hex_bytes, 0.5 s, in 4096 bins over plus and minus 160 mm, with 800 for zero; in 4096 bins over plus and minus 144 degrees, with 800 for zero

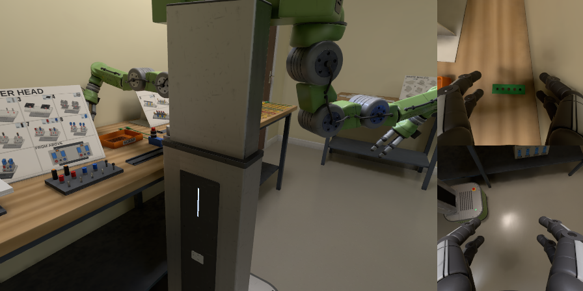R 677 332 969, -38 87 33, 65 0 76, 100, tips 18 -58 147, 18 58 147, -18 58 147, -18 -58 147. L -655 319 1186, -31 87 -39, -78 0 62, 100, tips 18 58 146, 18 -58 147, -18 -58 147, -18 58 146. Base. Camera 397, 1 34 94, 100 -4 0

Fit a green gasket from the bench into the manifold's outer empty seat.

7E87FB8218008008003518008008008008008008008008008008008007EF7F582580080080034F800800800800800800800800800800800800800800800
